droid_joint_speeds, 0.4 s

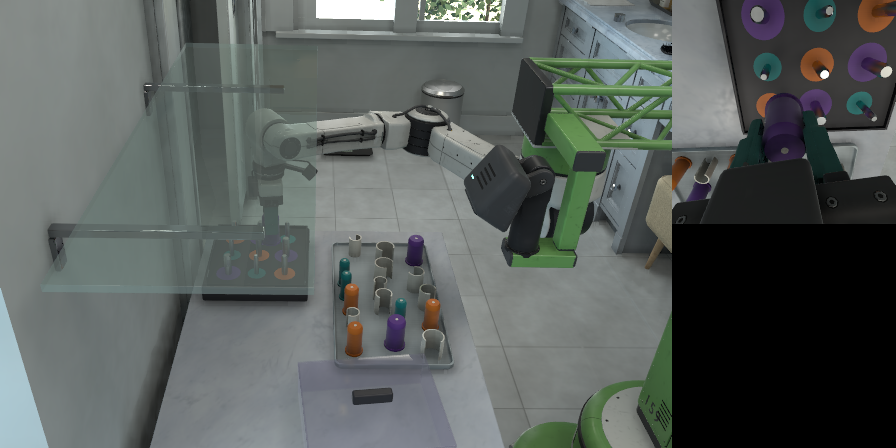R joints 66 90 -85 97 91 -95 22, 847 -246 159, 0 1 -100, 15 -99 -1, 37. Torso joints 292. Base. Camera 744 995 929, -3 -85 -53, -100 2 3

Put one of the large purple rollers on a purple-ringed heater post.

[-0.55, 0.09, -0.01, -0.81, 0.02, -0.01, -0.25, 1.00, -0.009, 0.000, 0.000, 0.000]
